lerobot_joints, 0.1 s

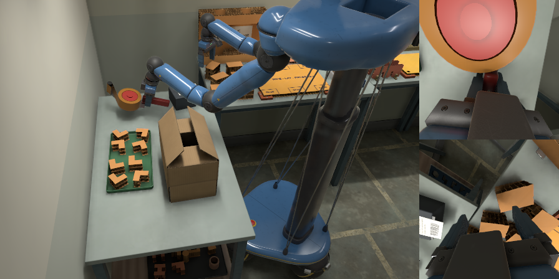R joints -14 49 60 0 -109 4, 672 -66 134, 0 0 -100, 18 -98 0, 94. L joints 12 33 76 -2 -95 33, 663 344 68, 24 9 -97, 70 -71 11, 26. Torso joints 654. Base. Camera -501 1139 1048, 51 -55 -66, -71 -70 3
{"right_j1.pos": -14.2, "right_j2.pos": 49.1, "right_j3.pos": 60.0, "right_j4.pos": -0.1, "right_j5.pos": -109.1, "right_j6.pos": 3.6, "right_grip.pos": 100, "left_j1.pos": 11.6, "left_j2.pos": 33.0, "left_j3.pos": 76.3, "left_j4.pos": -2.3, "left_j5.pos": -94.5, "left_j6.pos": 33.2, "left_grip.pos": 28, "t1.pos": 654.4, "forward.pos": 0.0, "left.pos": 0.0, "turn_left.pos": 0.0}

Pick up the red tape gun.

{"right_j1.pos": -14.2, "right_j2.pos": 48.9, "right_j3.pos": 60.4, "right_j4.pos": -0.1, "right_j5.pos": -109.3, "right_j6.pos": 3.6, "right_grip.pos": 100, "left_j1.pos": 9.9, "left_j2.pos": 29.1, "left_j3.pos": 84.5, "left_j4.pos": -4.5, "left_j5.pos": -93.3, "left_j6.pos": 27.3, "left_grip.pos": 0, "t1.pos": 654.6, "forward.pos": 0.1, "left.pos": 0.0, "turn_left.pos": 0.0}
